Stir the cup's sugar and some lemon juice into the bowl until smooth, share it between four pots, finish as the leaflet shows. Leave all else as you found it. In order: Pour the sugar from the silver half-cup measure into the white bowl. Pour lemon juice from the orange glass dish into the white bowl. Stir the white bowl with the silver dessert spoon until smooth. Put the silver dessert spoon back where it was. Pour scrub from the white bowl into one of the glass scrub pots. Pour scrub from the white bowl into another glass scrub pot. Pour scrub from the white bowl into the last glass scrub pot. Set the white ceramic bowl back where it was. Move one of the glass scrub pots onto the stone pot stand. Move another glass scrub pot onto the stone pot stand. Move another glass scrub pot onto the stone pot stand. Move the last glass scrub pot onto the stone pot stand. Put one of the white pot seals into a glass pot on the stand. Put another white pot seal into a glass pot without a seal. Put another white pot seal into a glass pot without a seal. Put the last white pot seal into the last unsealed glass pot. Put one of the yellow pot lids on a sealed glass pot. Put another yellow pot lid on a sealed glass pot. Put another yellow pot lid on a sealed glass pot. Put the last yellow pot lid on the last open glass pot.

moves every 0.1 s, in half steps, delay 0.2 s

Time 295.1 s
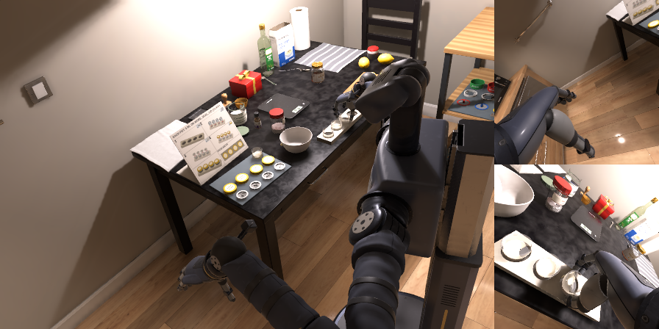C539 R573775658500600500424500565053t515513624i524581626m506581625r490541557l478541551e619744572 L453716399500600500586500449096t515512623i521394624m504394625r487393622l472396602e527683329

Rr500500503l500500503
Rr500500502l500500502
R500498500r500500502
R500488500r500500502
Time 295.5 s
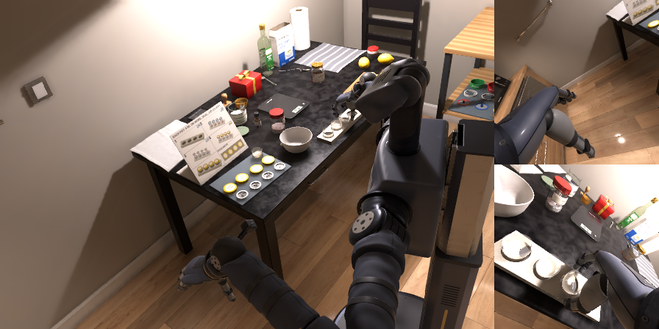C539 R573775658500600500424500565060t515509624i524584626m506584625r490540563l478540557e619744572 L453716399500600500586500449096t515512623i521394624m504394625r487393622l472396602e527683329

R500476500r500500502l501500501
R500466500
R500462500
R500466500
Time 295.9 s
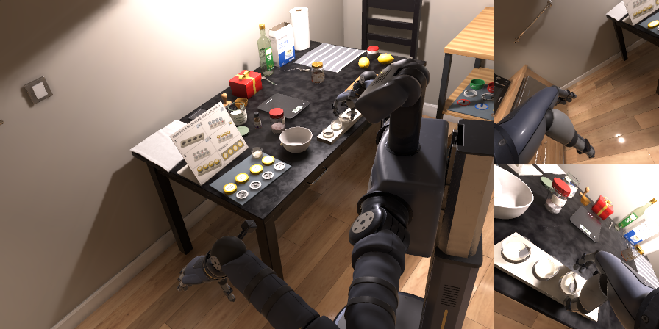C539 R573771658500600500424500565060t515509624i524584626m506584625r490540566l479539559e620742573 L453716399500600500586500449096t515512623i521394624m504394625r487393622l472396602e527683329

R500474500
R499486498
hold
R500500500
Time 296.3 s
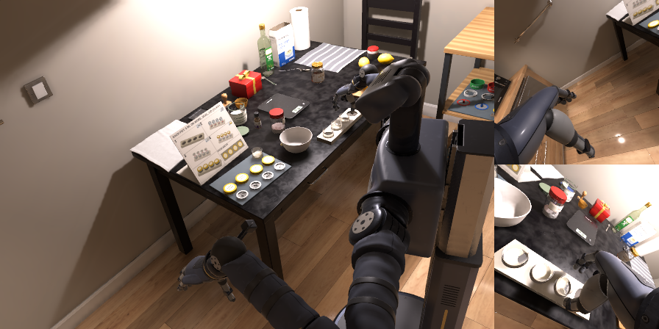C539 R573765658500600500424500565060t515509624i524584626m506584625r490540566l479540559e620740574 L453716399500600500586500449096t515512623i521394624m504394625r487393622l472396602e527683329

hold
R496500499
R477496490
R453494477
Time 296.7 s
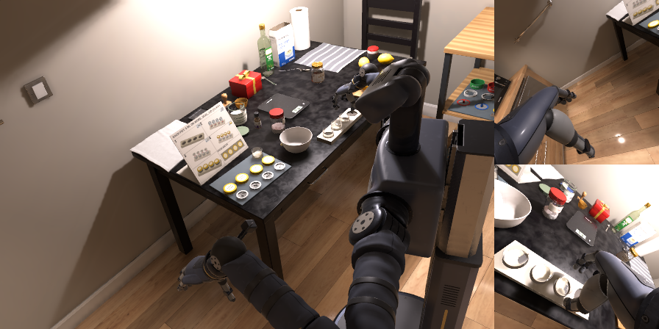C539 R573765658500600500424500565060t515509624i524584626m506584625r490540566l479540559e620740574 L453716399500600500586500449096t515512623i521394624m504394625r487393622l472396602e527683329

R429492465
R413488459
R406488457
R403488455
